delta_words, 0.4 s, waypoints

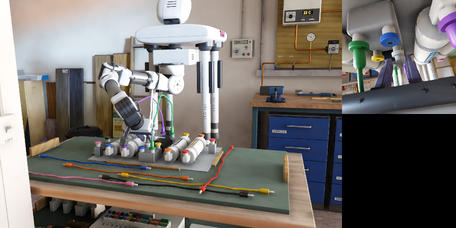R -105 329 1227, 25 68 69, -94 1 34, 26. Base. Camera 429, 0 18 98, 100 2 0

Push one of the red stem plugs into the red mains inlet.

R left 7 up 10 near 17 tipnear 2 ccw 5
